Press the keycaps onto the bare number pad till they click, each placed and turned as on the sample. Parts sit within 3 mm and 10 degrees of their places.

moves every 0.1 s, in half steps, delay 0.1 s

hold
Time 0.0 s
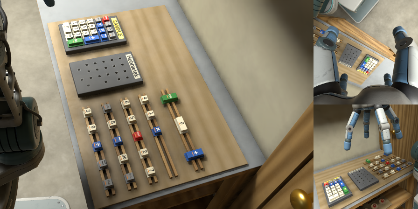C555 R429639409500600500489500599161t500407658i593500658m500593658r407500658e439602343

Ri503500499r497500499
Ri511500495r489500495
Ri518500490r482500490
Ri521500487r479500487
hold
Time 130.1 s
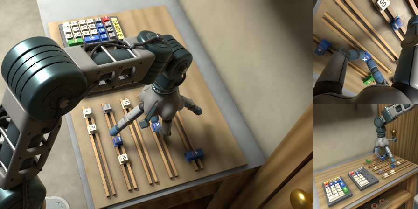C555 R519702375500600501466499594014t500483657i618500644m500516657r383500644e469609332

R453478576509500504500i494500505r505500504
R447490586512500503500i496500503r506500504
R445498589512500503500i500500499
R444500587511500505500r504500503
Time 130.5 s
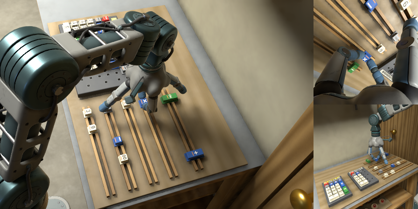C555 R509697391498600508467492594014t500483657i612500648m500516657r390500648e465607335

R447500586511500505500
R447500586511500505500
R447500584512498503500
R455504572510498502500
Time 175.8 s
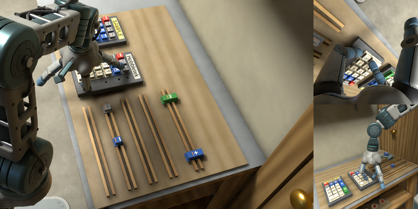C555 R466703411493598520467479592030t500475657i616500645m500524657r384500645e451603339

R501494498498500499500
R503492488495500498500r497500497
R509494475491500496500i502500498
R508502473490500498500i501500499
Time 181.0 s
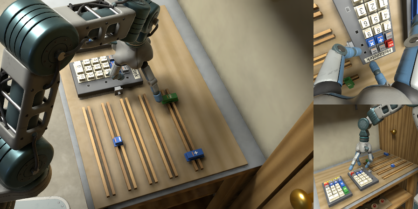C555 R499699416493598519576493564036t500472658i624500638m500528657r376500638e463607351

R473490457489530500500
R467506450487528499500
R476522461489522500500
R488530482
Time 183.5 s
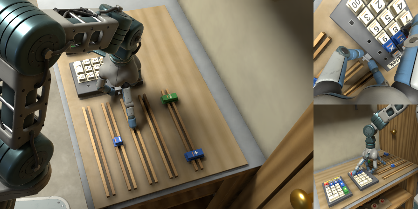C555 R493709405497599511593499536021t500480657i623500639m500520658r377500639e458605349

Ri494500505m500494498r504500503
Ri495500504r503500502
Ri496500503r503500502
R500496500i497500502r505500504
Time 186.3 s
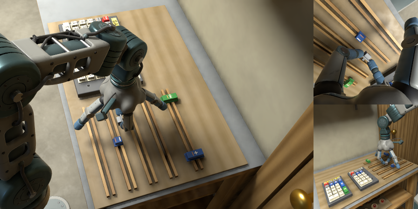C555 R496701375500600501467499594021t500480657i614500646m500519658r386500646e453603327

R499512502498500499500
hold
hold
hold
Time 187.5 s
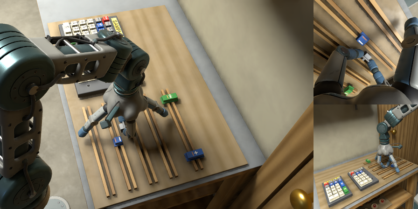C555 R499709376500600500466500594021t500480657i614500646m500519658r386500646e457604332

R505500502
hold
hold
Rt500502500m500495498r501500500
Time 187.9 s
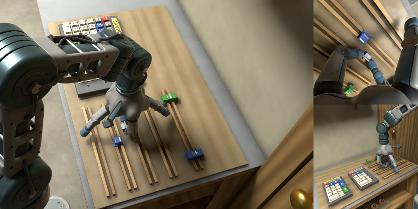C555 R499709376500600500466500594021t500480657i614500646m500519658r386500646e458604332

Rt500501500m500498499r501500500
Rt500499500m500501500r499500500
Rt500497499m500504500r499500500
Rt500495500m500505500
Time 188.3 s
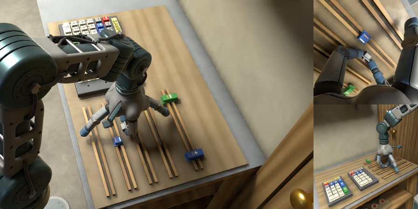C555 R499709376500600500466500594023t500478658i614500646m500520658r386500646e458604332

Rt500495500i505500496m500506500r496500496
Rt500498500i508500494m500504500r494500495
Rr492500494
Ri506500495r494500495
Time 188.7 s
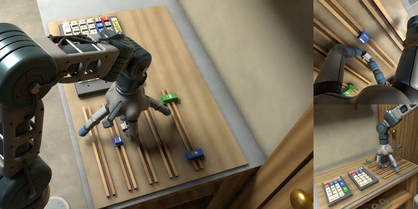C555 R499709376500600500466500594033t500474657i619500642m500526658r382500643e458604332

R500498500
R500496500r498500498
R500490500
R498484499i501500499
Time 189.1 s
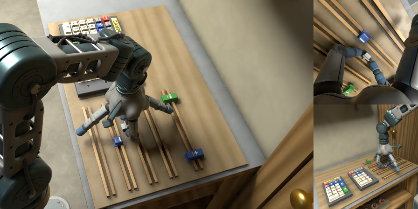C555 R500708376500600500466500594033t500474657i623500639m500526658r377500639e458604332

R491480496
R485484493
R489490495
hold
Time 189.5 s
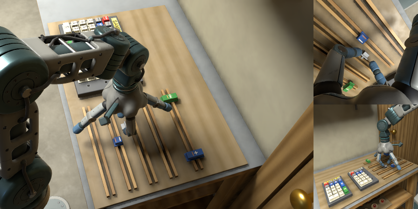C555 R498705375500600500466500594033t500474657i624500638m500526658r376500639e455603330

hold
hold
R498514499502502501500m500498500
R498526499502504501500t500503499i497500503m500495498r501500501
R499526497500504500500t500500501i500500501m500499500r500500499
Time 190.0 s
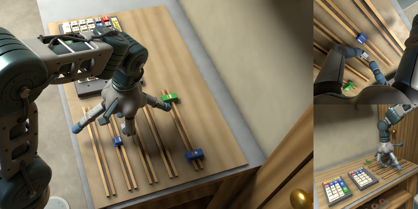C555 R497705375500600500466500594033t500474657i624500638m500526658r376500638e455603330

R501518498t500501500
R500512500i501500499r499500499
R500508500
R500504500
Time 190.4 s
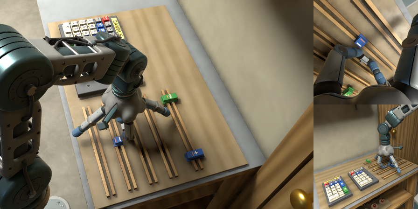C555 R497710375500600500468500595030t500475657i624500638m500524657r376500638e457604331

hold
hold
Rt500510500m500495500
hold
Rt500505500m500495500
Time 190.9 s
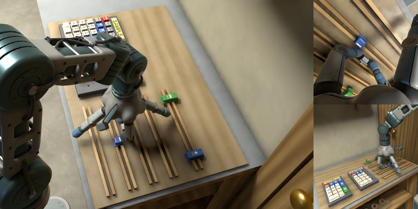C555 R497710375500600500468500595027t500478657i624500638m500524658r376500638e457604332

Rt500503500m500495500
Rm500495500
Rt500503499i499500501m500496498r502500502
Ri497500503r505500505
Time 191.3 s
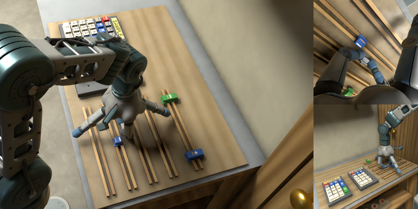C555 R497710375500600500468500595016t500484658i624500638m500519658r376500638e457604331

Ri496500504r506500505
Rr504500503
Ri497500502r502500502
R500496500i498500502r505500503
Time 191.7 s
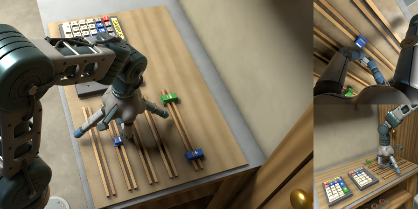C555 R497710375500600500468500595015t500485657i620500641m500519657r381500643e457604331

R500488500
R498476499500498500500i496500503r503500502
R494464499500496500500i498500501r502500501
R494466499
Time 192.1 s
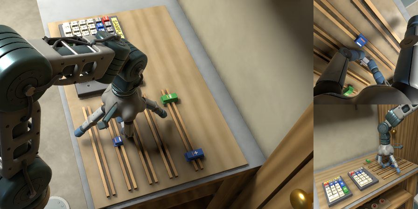C555 R497708375500600500468500595015t500485657i618500644m500519657r386500646e456603330

R497482501i497500502r501500501
R500496500
hold
hold
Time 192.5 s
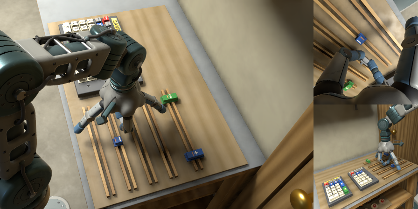C555 R496703375500600500466500594015t500485657i614500646m500519657r387500646e454603328

R502514501
R505526502
R504528502
R502520501
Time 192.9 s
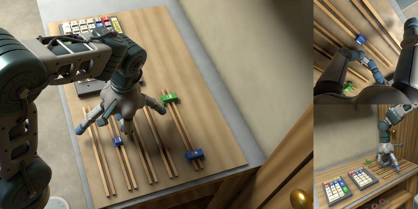C555 R497706375500600500466500594015t500485657i613500647m500518657r387500647e455603330

R504510502
R507502503
R508496501
R508494501
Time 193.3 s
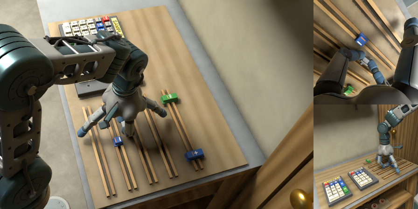C555 R498709376500600500466500594015t500485657i613500647m500518657r387500647e457604331

R508494501
R507496503
R507496503
R507496503
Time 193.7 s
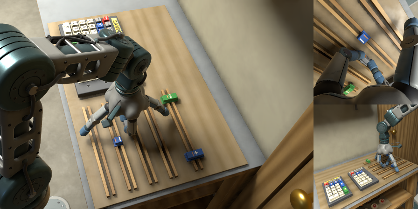C555 R499708376500600500466500594015t500485657i613500647m500518657r387500647e457604332

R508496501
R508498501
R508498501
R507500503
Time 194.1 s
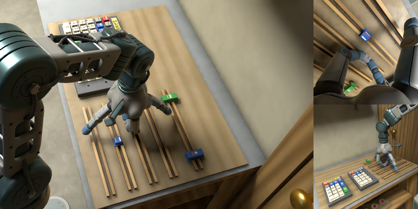C555 R501707377500600500466500594015t500485657i613500647m500519657r387500647e458604332

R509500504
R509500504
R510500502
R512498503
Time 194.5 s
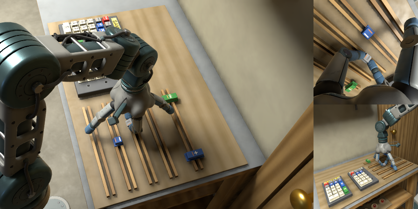C555 R503707377500600500466500594015t500485657i613500647m500519657r387500647e459604333

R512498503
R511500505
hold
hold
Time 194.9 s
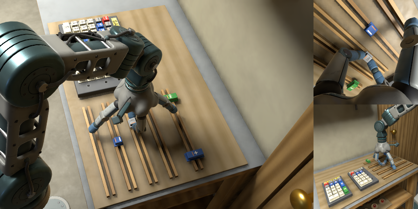C555 R505707378500600500466500594015t500485657i613500647m500519657r387500647e461605334

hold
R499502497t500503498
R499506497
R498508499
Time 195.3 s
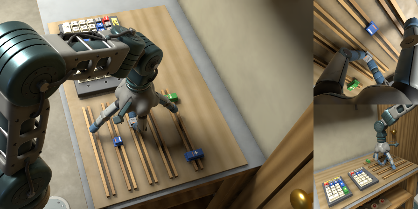C555 R505707378500600500466500594015t500485657i613500647m500519657r387500647e461605335

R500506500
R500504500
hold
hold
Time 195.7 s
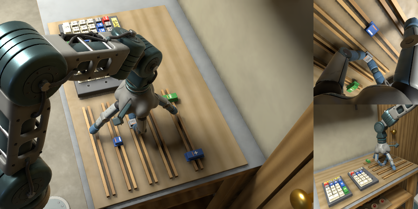C555 R505708378500600500466500594015t500485657i613500647m500519657r387500647e461605335

hold
Rt500501500m500498500
Rt500501500m500501500
Rt500498500m500502500
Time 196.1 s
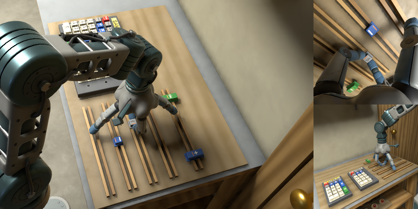C555 R505708378500600500466500594016t500485657i613500647m500519658r387500647e461605335

Rt500496500m500504500
Rt500492500i503500498m500506500r497500498
Rt500493500i507500495m500504500r493500495
Ri508500494m500502500r492500494
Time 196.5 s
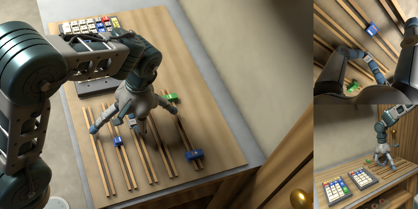C555 R505708378500600500466500594026t500479657i615500646m500524658r385500646e461605335

Ri507500494r493500494
hold
Rt500499501i503500497
R500494500r498500498
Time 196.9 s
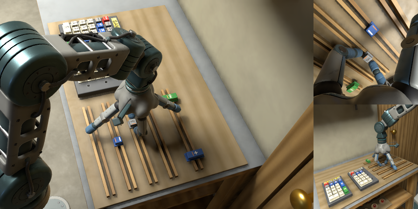C555 R505708378500600500466500594030t500476657i623500639m500525658r377500639e461605335

R500484500
R500478500r499500499
R500476500
R500480500500478500500
